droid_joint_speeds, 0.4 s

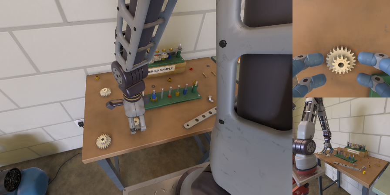R joints -23 16 141 -1 23 25, 605 131 24, 0 0 -100, 100 -2 0, 48, tips 18 -32 131, 18 32 131, -18 32 131, -18 -32 131. Torso joints 377. Base. Head -15 48. Camera 300 169 497, 65 -18 -74, -26 -97 0

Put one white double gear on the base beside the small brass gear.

[0.00, 0.08, 0.02, 0.00, -0.10, 0.00, 0.62, 0.000, 0.000, 0.000, 0.000, 0.000, 0.000, 0.000, 0.000, 0.000, 0.000, 0.000, 0.000, 0.000, 0.000, 0.000, 0.000, 0.00, 0.00]
